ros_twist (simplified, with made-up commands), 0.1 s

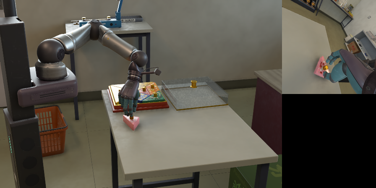R 341 -209 65, 0 0 -100, -78 -62 0, 31, tips 15 24 124, 24 70 125, 6 70 125, -10 40 66, -21 39 60. Base. Camera -332 -1574 792, 43 82 -39, 88 -47 0

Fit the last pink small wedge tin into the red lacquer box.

twist: {linear: {x: 0.000, y: -0.001, z: -0.048}, angular: {x: 0.00, y: 0.00, z: 0.00}}
gripper: {position: 0.031}
thumb: {thumb_x: 0.000, thumb_y: 0.000, thumb_z: 0.000}
index: {index_x: 0.000, index_y: 0.000, index_z: 0.000}
middle: {middle_x: 0.000, middle_y: 0.000, middle_z: 0.000}
ring: {ring_x: 0.000, ring_y: 0.000, ring_z: 0.000}
little: {little_x: 0.000, little_y: 0.000, little_z: 0.000}
cmd_vel: {linear: {x: 0.000, y: 0.000}, angular: {z: 0.00}}
